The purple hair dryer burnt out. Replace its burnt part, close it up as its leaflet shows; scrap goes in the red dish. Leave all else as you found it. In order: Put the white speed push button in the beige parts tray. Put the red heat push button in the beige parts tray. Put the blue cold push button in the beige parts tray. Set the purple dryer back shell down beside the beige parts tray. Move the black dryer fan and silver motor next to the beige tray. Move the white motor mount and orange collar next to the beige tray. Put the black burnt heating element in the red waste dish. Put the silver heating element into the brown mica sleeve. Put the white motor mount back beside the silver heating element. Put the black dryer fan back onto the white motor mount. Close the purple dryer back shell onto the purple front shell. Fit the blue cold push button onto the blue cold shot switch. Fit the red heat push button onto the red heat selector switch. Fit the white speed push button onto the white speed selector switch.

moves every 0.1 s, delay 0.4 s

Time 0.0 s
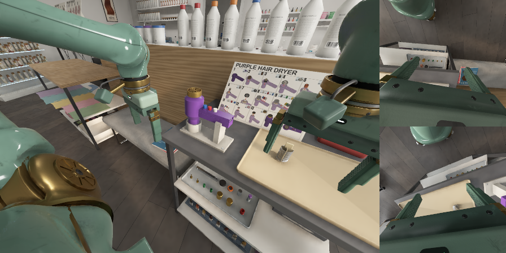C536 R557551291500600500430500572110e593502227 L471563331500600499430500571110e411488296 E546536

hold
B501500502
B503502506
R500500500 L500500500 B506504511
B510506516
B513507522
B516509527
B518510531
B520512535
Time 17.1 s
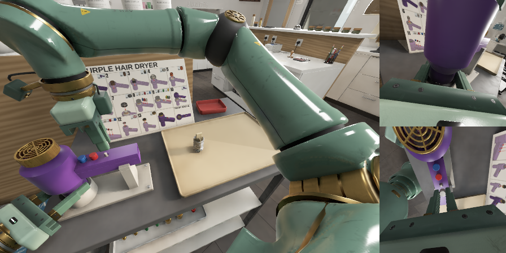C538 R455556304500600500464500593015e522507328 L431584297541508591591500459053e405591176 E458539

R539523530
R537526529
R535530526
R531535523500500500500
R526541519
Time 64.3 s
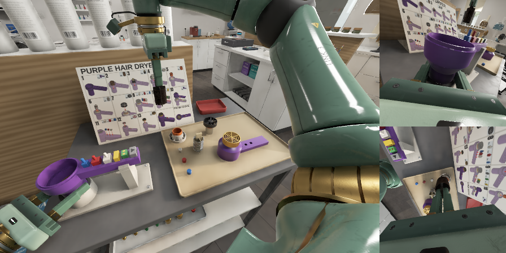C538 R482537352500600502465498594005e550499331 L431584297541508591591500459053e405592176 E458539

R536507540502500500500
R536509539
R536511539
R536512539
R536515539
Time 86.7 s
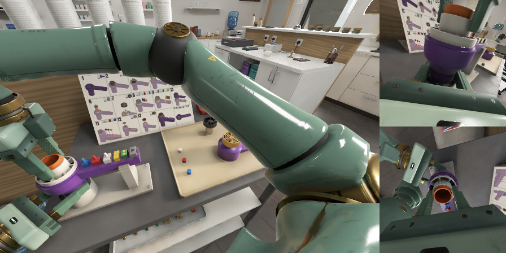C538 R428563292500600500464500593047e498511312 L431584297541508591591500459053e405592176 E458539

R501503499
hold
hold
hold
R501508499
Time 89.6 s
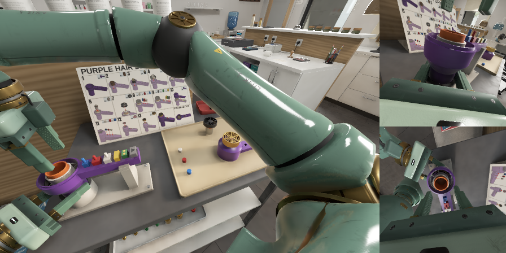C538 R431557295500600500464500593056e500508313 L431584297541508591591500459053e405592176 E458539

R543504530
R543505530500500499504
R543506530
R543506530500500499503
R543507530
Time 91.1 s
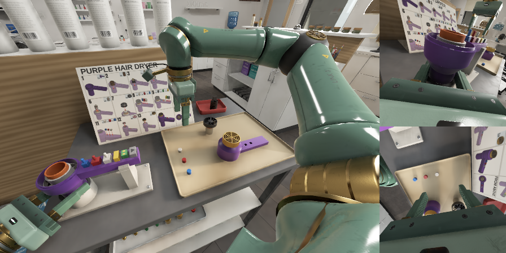C539 R498564345499600500464500593077e569515336 L431584297541508591591500459053e405592176 E458539

R535520526501500499497
R525520518
R514519509
R506512503
R501503500500500500500
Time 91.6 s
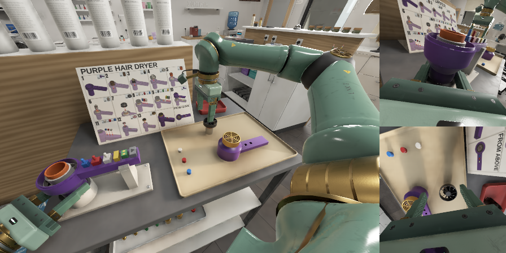C539 R520572361499600500464500593081e586523333 L431584297541508591591500459053e405592176 E458539

hold
hold
R500500500
hold
hold
R500509500
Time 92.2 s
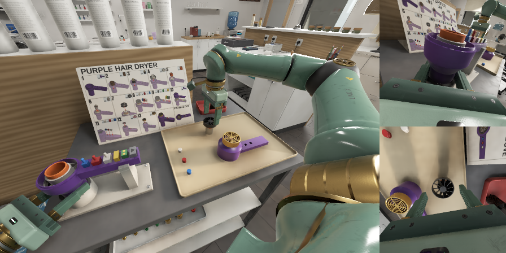C538 R525579365500600500464500593078e590528331 L431584297541508591591500459053e405592176 E458539

R500517500
R501518500
R501513500
R500507500
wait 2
R500499500500500500470
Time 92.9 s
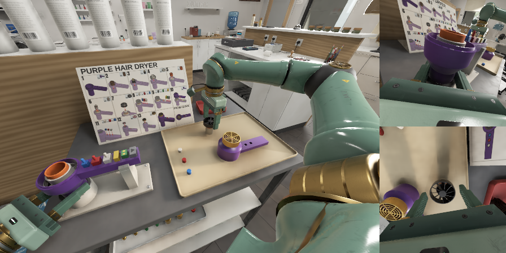C539 R525585365500600500464500593078e590529332 L431584297541508591591500459053e405592176 E458539

hold
hold
hold
hold
hold
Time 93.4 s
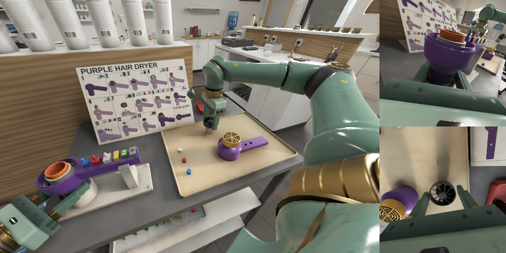C538 R525586365500600500464500593058e590530332 L431584297541508591591500459053e405592176 E458539

hold
R500488500
R500476500
R500473499
R500477499
R500486500
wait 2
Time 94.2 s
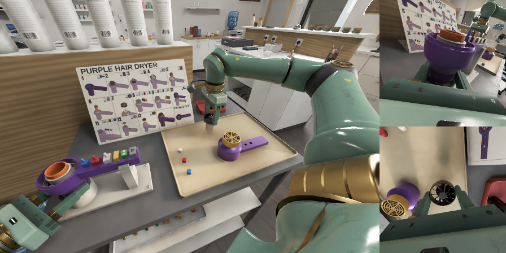C538 R525579365500600500464500593058e590528331 L431584297541508591591500459053e405592176 E458539

hold
hold
R490494492
R478488484
R468483477e480483506
R463481472
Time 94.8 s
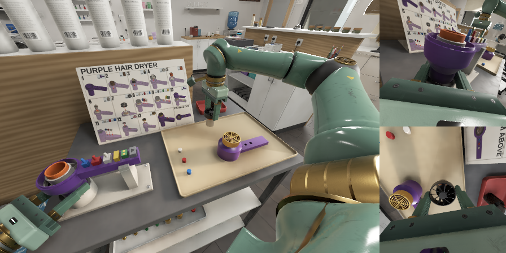C539 R525575365500600500464500593058e590527331 L431584297541508591591500459053e405592176 E458539

R460479470
R459480470
R459480470
R459481470
R459481471
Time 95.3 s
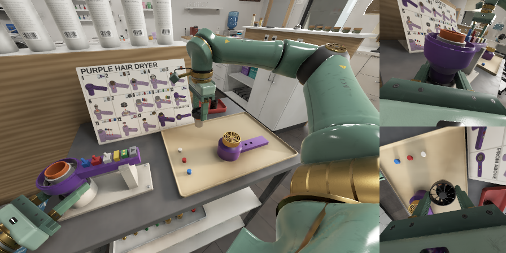C538 R510568354500600500464500593058e582521334 L431584297541508591591500459053e405592176 E458539

R459481470500500500500
R459482470
R458483470
R458483470
R458484470
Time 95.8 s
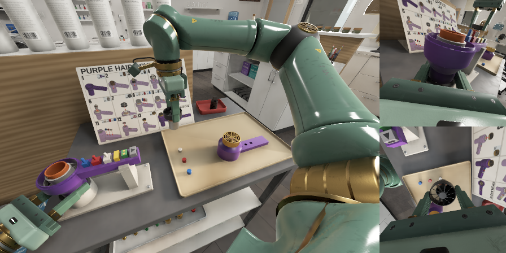C538 R488557337500600500464500593058e563512336 L431584297541508591591500459053e405592176 E458539

R457484470
R457485470
R457487469
R457488469
R456490469
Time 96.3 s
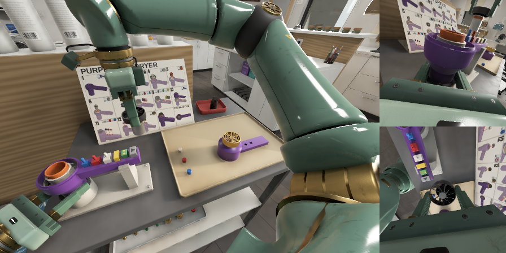C538 R465549320501600500464501593058e539504332 L431584297541508591591500459053e405592176 E458539

R456494469
R458502471
R462510474
R475517483
R489519492
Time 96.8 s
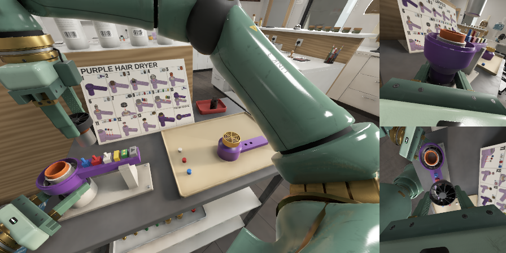C538 R442543302501600500464501593058e514500319 L431584297541508591591500459053e405592176 E458539

R497512498
hold
hold
R500503500
R500508500
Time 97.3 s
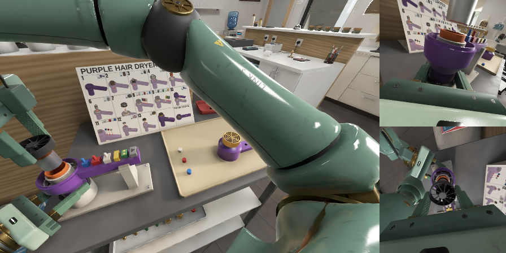C539 R428550292500600500464500593058e499504308 L431584297541508591591500459053e405592176 E458539

R500511500
R500513500
R501515500
R501516500
R501513499
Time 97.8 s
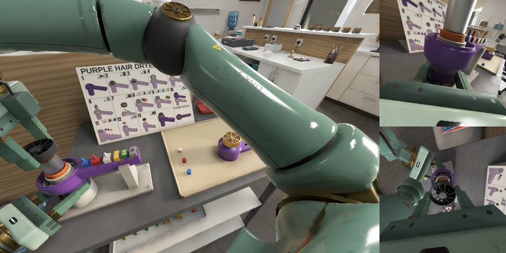C538 R428553292500600500464500593058e498506309 L431584297541508591591500459053e405592176 E458539

R500509499
hold
hold
R500501500500500500520
hold
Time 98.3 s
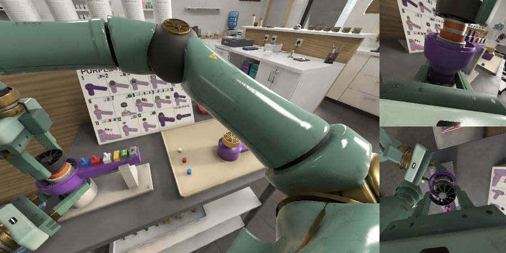C539 R428561292500600500464500593058e498510312 L431584297541508591591500459053e405592176 E458539

hold
hold
R502498500
R507491502
R514484505500500500505
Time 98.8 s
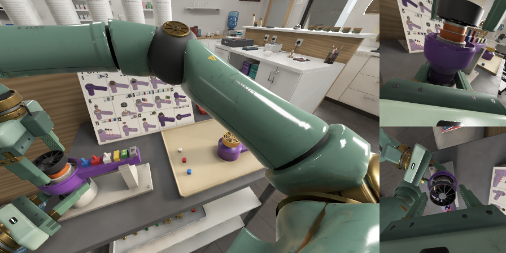C538 R428562292500600500464500593078e498511312 L431584297541508591591500459053e405592176 E458539

R528485510
R542490515500500500507
R549495517
R550498517500500499504
R551500518
R552501518500500499504
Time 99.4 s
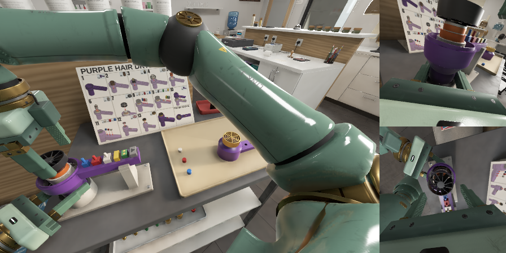C538 R434557295500600500464500593083e504507316 L431584297541508591591500459053e405592176 E458539

R551502518
R551503518500500499503
R551505518
R551505518499500499504
R551506518
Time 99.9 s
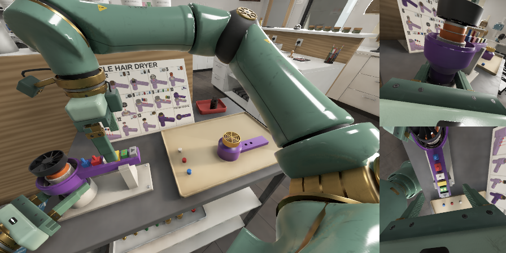C539 R461556305499600500464499593094e530506331 L431584297541508591591500459053e405592176 E458539

R551507517500500499503
R550507517
R550507518
R550509518
R549510518
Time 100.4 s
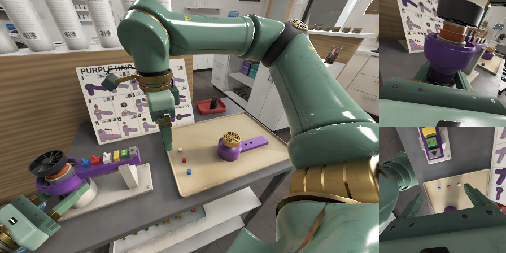C539 R489558316499600500464500593101e559511336 L431584297541508591591500459053e405592176 E458539

R549511518
R549513517500500499505
R547516516
R542518516500500499496
R529519511
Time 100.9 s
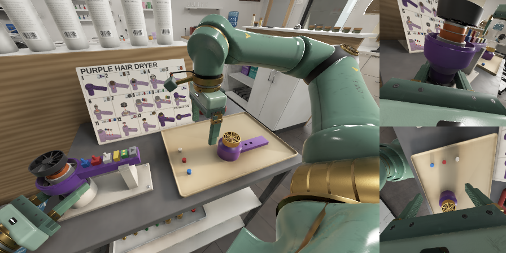C539 R516563326499600500464500593104e588522331 L431584297541508591591500459053e405592176 E458539

R516518506
R507511502
hold
hold
R500500500
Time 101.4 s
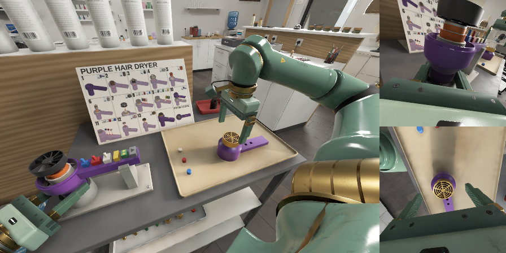C539 R539572335499600499464500593106e607539320 L431584297541508591591500459053e405592176 E458539

hold
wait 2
R500512500
R500526499
R501536499
R500539499
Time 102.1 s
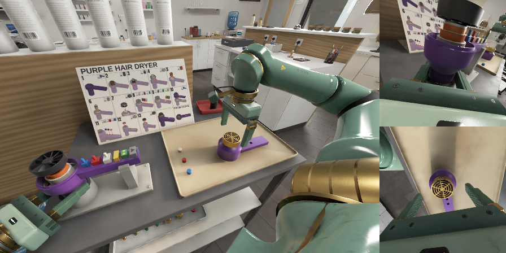C538 R540575336500600500464500593106e609540319 L431584297541508591591500459053e405592176 E458539

R500532499
R500521499
R500509500
R500502500
hold
